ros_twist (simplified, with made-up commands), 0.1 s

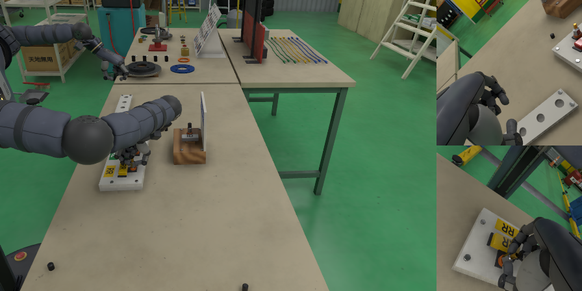R 442 -80 40, -6 1 -100, -96 26 6, 4, tips 17 32 107, 18 59 108, 6 43 74, -10 40 66, -21 39 59. L 401 419 123, 5 -1 -100, -96 26 -6, 14, tips 17 -27 106, 18 -67 108, 7 -44 74, -10 -40 66, -21 -39 60. Base. Camera 478 -926 621, 22 82 -52, 97 -24 3

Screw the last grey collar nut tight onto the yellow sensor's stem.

right_twist: {linear: {x: 0.007, y: -0.004, z: 0.002}, angular: {x: -0.02, y: 0.02, z: -1.98}}
right_gripper: {position: 0.000}
right_thumb: {thumb_x: 0.003, thumb_y: 0.037, thumb_z: -0.015}
right_index: {index_x: 0.004, index_y: -0.030, index_z: -0.014}
right_middle: {middle_x: 0.000, middle_y: -0.001, middle_z: -0.022}
right_ring: {ring_x: 0.001, ring_y: 0.002, ring_z: -0.019}
right_little: {little_x: -0.001, little_y: 0.000, little_z: -0.010}
left_twist: {linear: {x: 0.000, y: 0.000, z: 0.000}, angular: {x: 0.00, y: 0.00, z: 0.00}}
left_gripper: {position: 0.013}
left_thumb: {thumb_x: 0.000, thumb_y: 0.000, thumb_z: 0.000}
left_index: {index_x: 0.000, index_y: 0.000, index_z: 0.000}
left_middle: {middle_x: 0.000, middle_y: 0.000, middle_z: 0.000}
left_ring: {ring_x: 0.000, ring_y: 0.000, ring_z: 0.000}
left_little: {little_x: 0.000, little_y: 0.000, little_z: 0.000}
cmd_vel: {linear: {x: 0.000, y: 0.000}, angular: {z: 0.00}}
